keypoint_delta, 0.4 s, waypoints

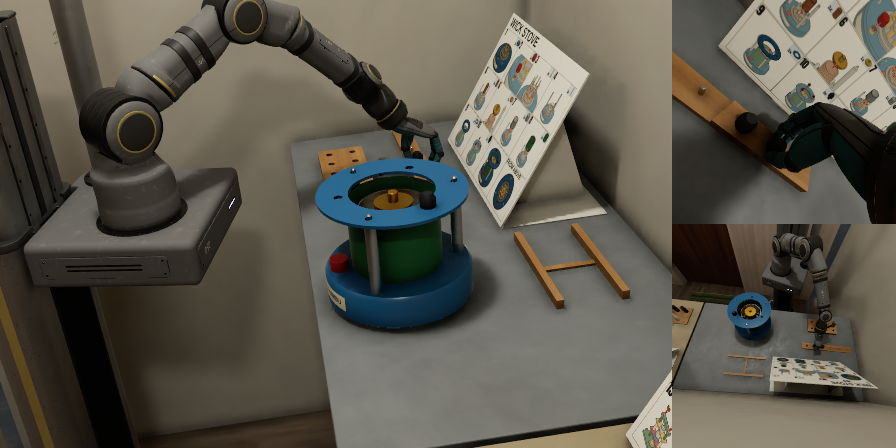R 100 706 1572, 0 100 0, 100 0 3, 18, tips 13 23 104, 20 53 105, 6 53 105. Base. Camera 734, -5 46 89, 99 10 0

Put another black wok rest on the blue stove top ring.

R498458488516501501486501499t500510498i500497499m500495498 B500500500
